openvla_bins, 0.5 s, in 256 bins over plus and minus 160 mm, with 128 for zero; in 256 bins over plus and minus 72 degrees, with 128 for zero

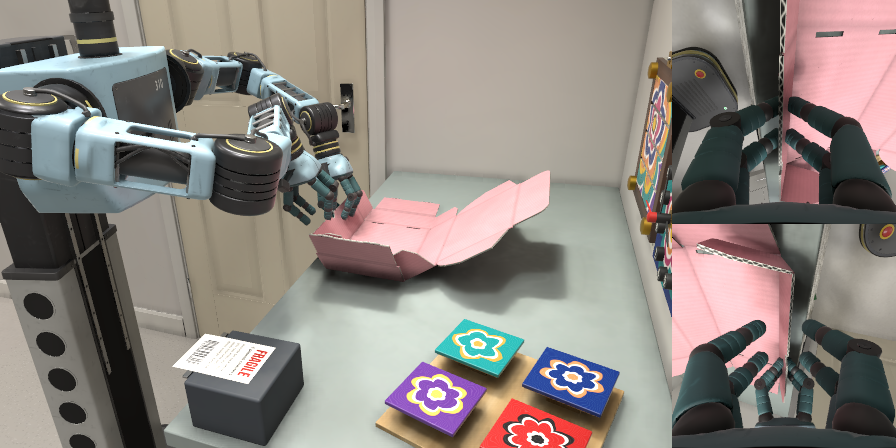R -36 -26 1092, 39 80 46, -89 19 42, 33, tips 18 -24 131, 19 25 131, -19 24 131, -19 -25 132. L 19 -23 1204, 26 96 10, 88 -20 -44, 0, tips 18 9 129, 19 -5 129, -19 -6 129, -19 7 129. Base. Camera 517, -5 -91 -40

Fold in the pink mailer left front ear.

124 133 135 124 135 119 68 128 130 128 128 125 128 128 125 128 128 131 127 128 128 128 128 128 128 1 128 128 128 128 128 128 128 128 128 128 128 128 128 128 128
